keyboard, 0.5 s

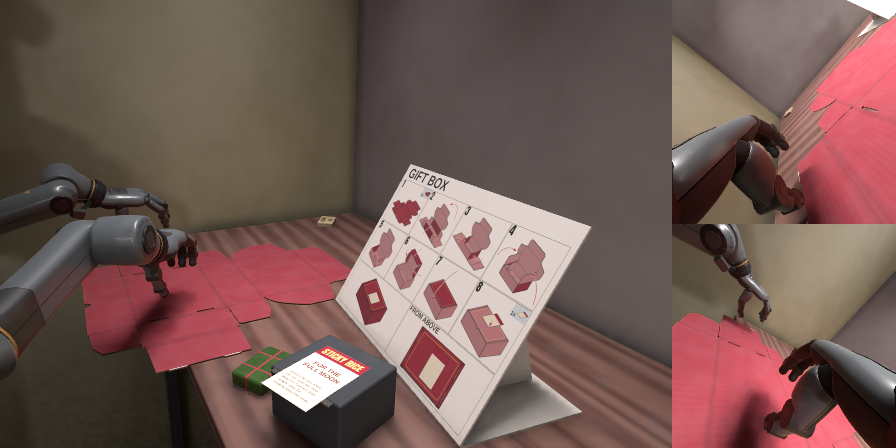R -309 370 859, 3 91 42, 6 -42 90, 58, tips 17 10 123, 27 84 124, 6 84 124, -16 84 121. L -450 370 1145, 27 89 36, -82 41 -39, 58, tips 17 -10 123, 27 -84 124, 6 -84 124, -16 -84 121. Base. Camera 429, 0 29 96, 100 -2 0

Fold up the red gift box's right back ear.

R> d85 r4 s22 i5 e4 l7 x1 L> d47 f9 s92 k7 e15 j10 z38 thumb 0 22 -2 index 3 -22 -1 middle 0 -23 0 ring -2 -22 0
